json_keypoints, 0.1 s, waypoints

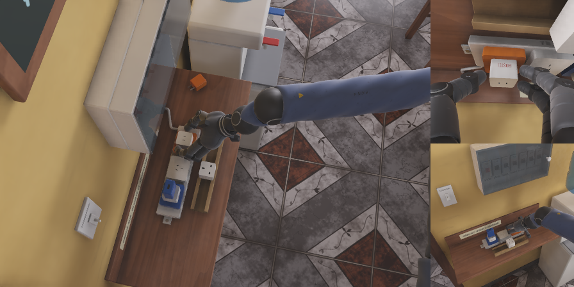R 853 -323 949, 56 32 -76, -47 88 2, 55, tips 0 -39 176, 15 38 178, -15 39 178. Base. Camera 463 4 2210, 23 -27 -93, -78 -63 -1
{"arm": {"points": [785.0, -361.6, 1040.0, 870.4, -355.9, 948.0, 834.9, -289.7, 949.8], "thumb": [0.0, -39.2, 176.4], "index": [15.2, 38.3, 177.8], "middle": [-15.2, 38.6, 178.3]}, "base": [0.0, 0.0, 0.000]}

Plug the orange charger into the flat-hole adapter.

{"arm": {"points": [788.9, -386.8, 1091.8, 866.3, -383.1, 992.7, 839.8, -313.1, 1003.5], "thumb": [0.0, -39.7, 176.4], "index": [15.2, 38.6, 177.8], "middle": [-15.2, 39.5, 178.2]}, "base": [0.1, 0.3, 0.000]}
